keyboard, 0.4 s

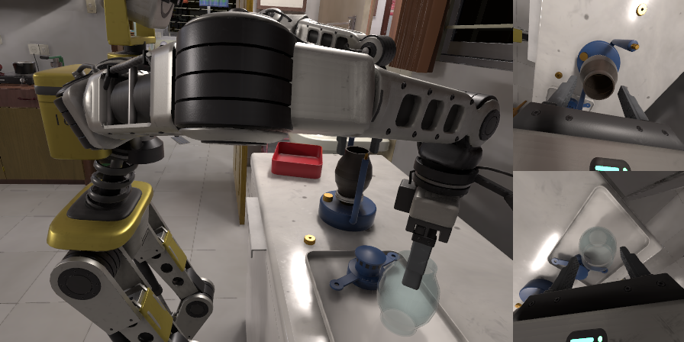R 243 288 367, 0 100 0, -52 0 -85, 76. L 243 230 689, 0 100 0, 96 0 26, 76. Base. Camera 412, 2 40 92, 100 -5 0

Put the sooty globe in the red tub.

R> x27 L> f1 x28
